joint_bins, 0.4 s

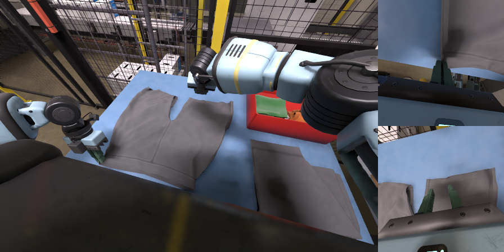R joints 125 -8 -114 57 -96 58 -113, 662 82 109, 49 7 -87, 9 -100 -3, 35. L joints -17 89 24 129 95 -83 43, 274 386 35, -29 -15 -94, 13 -98 12, 3. Torso joints 400. Base. Head 14 54. Camera 187 18 494, 56 14 -81, 25 -97 0

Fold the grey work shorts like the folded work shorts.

128 128 128 128 128 128 128 81 129 127 129 128 128 126 128 11 128 128 128 128 128 128
